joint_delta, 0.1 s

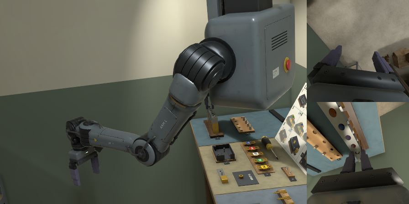R joints 27 21 22 66 31 -90 8, 511 -621 116, 8 -19 -98, 92 38 0, 21. L joints 32 -1 0 65 -7 -98 8, 609 221 94, 0 0 -100, 0 100 0, 94. Torso joints 536. Camera -462 1088 777, 60 -75 -29, -80 -59 -12

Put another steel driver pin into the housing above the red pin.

R500503497505501493500500
